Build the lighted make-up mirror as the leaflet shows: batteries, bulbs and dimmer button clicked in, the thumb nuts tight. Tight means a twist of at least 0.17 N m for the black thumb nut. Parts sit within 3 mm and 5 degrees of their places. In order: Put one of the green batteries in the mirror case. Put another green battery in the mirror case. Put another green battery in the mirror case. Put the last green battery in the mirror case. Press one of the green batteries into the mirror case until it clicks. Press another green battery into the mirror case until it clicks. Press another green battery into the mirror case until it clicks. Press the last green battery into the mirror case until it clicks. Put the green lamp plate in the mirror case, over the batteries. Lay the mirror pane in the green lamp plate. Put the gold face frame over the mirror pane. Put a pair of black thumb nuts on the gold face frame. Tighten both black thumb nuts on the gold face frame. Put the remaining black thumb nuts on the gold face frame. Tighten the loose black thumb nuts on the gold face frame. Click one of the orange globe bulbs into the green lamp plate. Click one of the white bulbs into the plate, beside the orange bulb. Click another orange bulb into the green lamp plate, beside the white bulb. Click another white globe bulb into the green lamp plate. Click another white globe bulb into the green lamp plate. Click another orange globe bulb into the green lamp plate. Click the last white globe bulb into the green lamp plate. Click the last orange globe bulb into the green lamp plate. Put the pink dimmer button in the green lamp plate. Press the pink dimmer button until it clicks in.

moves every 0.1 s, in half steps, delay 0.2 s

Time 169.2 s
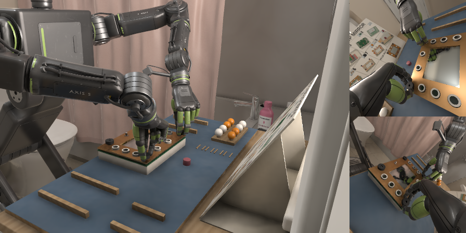C520 R484589422500600500531500595017t514532624i523563625m506564624r490541557l478541552e407525382 L506590463500600500481500598017t515469624i523436625m506438625r490459557l479459552e501503554

R497496503500550500500t505515495r500501499l500501499 L498498501500552500500t501492498i500504499m500503499r500499499
R497496503498554499500e477462492 L498498501501556498500t500493498m500502499r500499499
R497496503498556499500 L498498501501556498500t500490497i500505498m500503499
R497496503498552499500e497440503 L497496503498552499500e503540482
R497496503500548500500 L498498501498550499500t500489497i499507498m500505499r500499500
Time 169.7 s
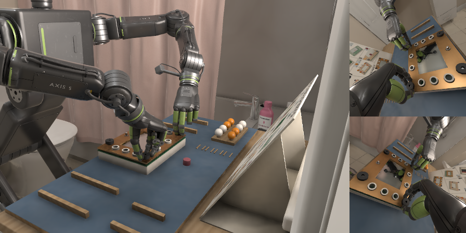C520 R484589422500600500567500575017t515532624i523563625m506563624r490542556l478542551e402519379 L506590463500600500521500598017t516470624i524437625m506439625r490458556l478459551e503516556

R497496503501546498500 L498498499500548500500t501489497m500506498
R496496505499546498500e512456516 L498496501500546500500
R496496505498546499500e507492506 L498496501500546500500
R496496505499552502500e494534490 L498498501501554498500t500492498i499505499m501503499
R497496503500562500500e497552489 L498498501501562498500
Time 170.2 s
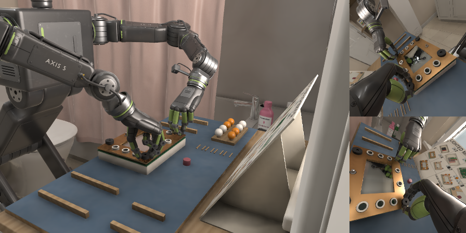C520 R484589422500600500593500537017t516532624i524564625m506564624r490542556l478542551e402505381 L506590463499600500562501578016t515469624i524437625m506439625r490457556l478459551e504524550

R497496503499568498500 L498498501500568500500t500493499
R499496504498582499500 L498498501501580498500t500494499i499504499m500502499e489504410
R499496504498596499500 L498498501501596498500t500495499i499503499r500500501l500500501
R499496504498606499500e576512542 L500498500501606498500m500501499r500501501
R499496502498606501500 L498498499502606499500t500496499r500501502l501501502
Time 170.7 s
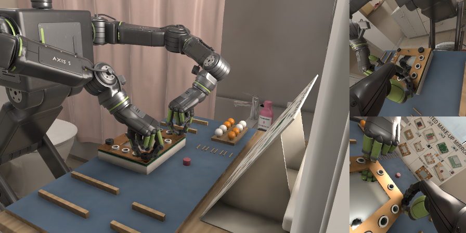C520 R483590422500600501595501469017t516532624i524564625m506564624r490542556l478542551e407515382 L506590462500600499598500519018t515470624i524437625m506438625r490457556l478459551e502527528

R499494502498596501500 L498498501502594499500t499497499m500501500r500501502l501501502
R499494502498580501500 L498498501502578501500t499495499m500502500r500501502e471492438
R499496502498558501500 L500498500501558498500t498493498i499505499
R498494501498538501500 L500498500501540498500m500502499r500500499
R498494501498520499500t501511497i499494498m500496499r499501500 L498498501501522498500t498495499l500499499
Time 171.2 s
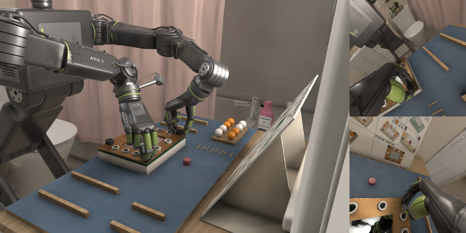C520 R484590422500600501544501410017t516532624i524564625m506563624r490542556l478542551e422518392 L506590462499600500582501443018t516470624i524436625m506438625r490458559l479460553e495527511

R498496499500508500500t501510497 Lt498497499i500504499l500500499
Lm500502499r499500500l501500500
Ri499495499 Lt499497499m500501500r500500501l500501501
Rt501509498m500496499 Lt499498499i499503499
R498494501498488499500t500504499i500498499m500499499 L499496502498488499500t500499500i500501500
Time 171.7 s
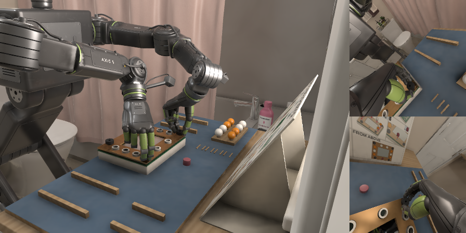C520 R484590423500600500527500404017t516532624i524564625m506564625r490543556l478542551e425520394 L506590462500600500570500429018t516470624i524436626m506438625r490458559l479460553e494526508

R498492501500470500500t500499500i500501500m500501500e485482488 L499494502498470499500t500501500i500499500m500500499r500500499l500499499
R500490500500440500500t500497500i500503500m500503500 L499492502500440500500t500503500i500497500m500498499
R500488500500410500500 L498492501500410500500t500505500i500496499m500496499e524504554
R498492501500396500500i500501500e422484443 L499492504500396500500t500503500i500496500e532498579
R498496501502390501500t499498500m500501500r500499502l500499501e419486449 L499494504500392500500i500498500m500496500r500500502l500500502e531498598
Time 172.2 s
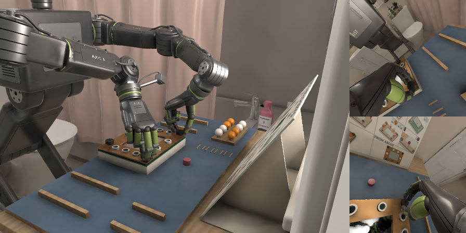C520 R484588422500600500564500423023t517528624i524567625m507566625r490543556l478542551e417516388 L506589462500600500593500464024t515473624i524433626m506435625r490458558l478459553e497527516

R498498501502396499500t499498500i500501500m500501500r500500504l501497503 L499496504498396501500r500502503
R498500501501404498500t499498500m500501500r500499503l501498506e447482475 L499500504498404501500r500503504l501502503e522498601
R498498501500414500500r500498506l501499504 L499498504498416499500i500501500r500502503l501502503
R500496500502430501500t499499500l500500502e484470498 L497498503498432499500l500500503
R500498500502444499500m500501500r500501503l500500502 L497498503498444501500r500500502l500500503
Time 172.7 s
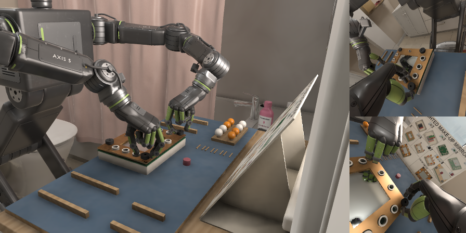C520 R484588422500600499600500497026t516526624i524568625m507567625r490542560l478540555e403512380 L506588462500600500589500546028t515474624i524431626m506431625r490461562l478460556e503526537

R500498500501448498500r500500502 L498498501499448502500
R498500499500448500500r500500502e497524495 L498498501500448500500e501480540
R500498500500446500500l501500502 L498498501498446499500r500499501
R496500501500442500500r500500501 L498498501500444500500
R496498501500442500500 L498498501500444500500r500499501e496462522
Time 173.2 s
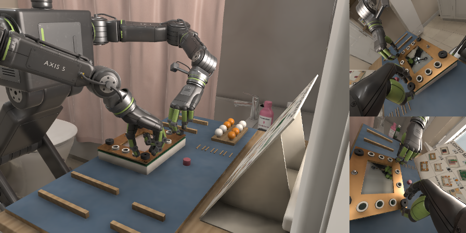C520 R484588422500600500588500548027t515526624i524568625m507568625r490541565l478540558e400510380 L506588463500600500553500585028t515474624i524432626m506431625r490461564l478461559e504523552

R498498501502444499500l500499501 L498498499500446500500r500499501e495448509
R499496502502450499500 L498498499500452500500l500500501e493438494
R498498501500456500500 L498498501500456500500
R498498501500458500500 L498496501498458499500
R500498500501458498500 L496496501499458502500
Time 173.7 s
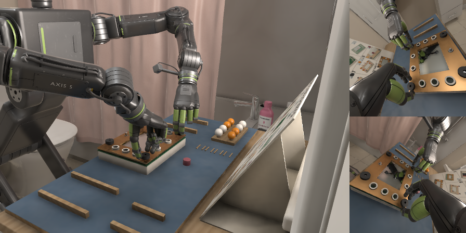C520 R484588422500600500555500584028t515526624i524568625m507568625r490541566l478539560e402522379 L506589463500600500507500600028t515474624i524432626m506431625r490460566l478461560e503511556

R500500500500456500500 L494498500501456502500e497482489
R500498500498450499500 L496500501499450502500e507532512
R499498502498444499500 L499500502500442500500e513560522
R499498502500442500500 L501498502500440500500e511560507
R499498502500430500500 L502496501499428498500
